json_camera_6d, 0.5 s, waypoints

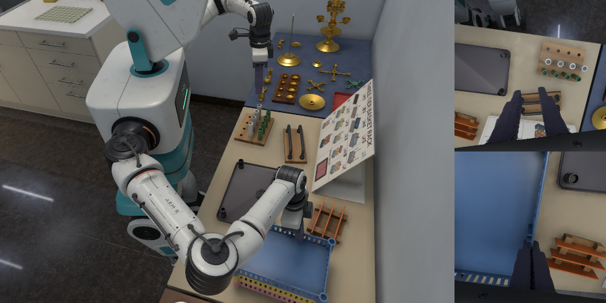R 218 252 902, 25 71 66, 35 -70 63, 2. L 113 -231 1084, 6 69 72, 3 -73 69, 29. Base. Camera 969, -5 -68 -73
{"right": {"position": [0.218, 0.252, 0.902], "rotation": [-0.904, -0.076, 0.420, 0.349, -0.697, 0.626], "gripper": 0.002}, "left": {"position": [0.113, -0.231, 1.084], "rotation": [-0.998, 0.020, 0.060, 0.027, -0.727, 0.687], "gripper": 0.029}, "base": [0.000, 0.000, 0.000]}

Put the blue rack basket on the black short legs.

{"right": {"position": [0.215, 0.228, 0.886], "rotation": [-0.880, -0.119, 0.460, 0.408, -0.685, 0.603], "gripper": 0.000}, "left": {"position": [0.113, -0.231, 1.084], "rotation": [-0.998, 0.020, 0.060, 0.027, -0.727, 0.687], "gripper": 0.029}, "base": [0.000, 0.000, 0.000]}
